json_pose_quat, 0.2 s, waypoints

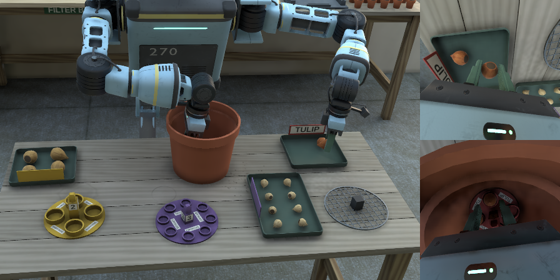R 428 5 844, -1 -19 -98, -100 -1 1, 39. L 417 466 823, 0 -7 -100, 95 -32 3, 35. Base. Camera 1711 -147 1780, -81 14 -58, 13 99 5
{"right": {"position": [0.428, 0.005, 0.844], "rotation": [0.070, 0.707, -0.701, 0.061], "gripper": 0.039}, "left": {"position": [0.417, 0.466, 0.823], "rotation": [0.031, 0.812, 0.582, -0.019], "gripper": 0.035}, "base": [0.000, 0.000, 0.000]}

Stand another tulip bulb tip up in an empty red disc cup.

{"right": {"position": [0.425, 0.017, 0.903], "rotation": [0.045, 0.668, -0.742, 0.030]}, "left": {"position": [0.412, 0.416, 0.881], "rotation": [0.101, 0.785, 0.606, -0.073], "gripper": 0.032}}
